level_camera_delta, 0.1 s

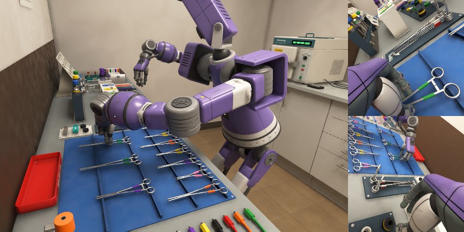R -170 295 1229, 0 100 0, -39 0 -92, 28, tips 15 25 125, 24 68 125, 6 68 125, -10 40 66. L -254 439 800, 0 100 0, 39 0 -92, 14, tips 15 -30 124, 24 -59 125, 6 -58 125, -10 -40 61. Base. Camera 462, 1 37 93, 100 -3 0

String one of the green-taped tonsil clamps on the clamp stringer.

R500500500500500500501t500500500i500499500m500500500r500500500 L503470512500500500486t501490497i499505498m500504498r500499497 B500500500
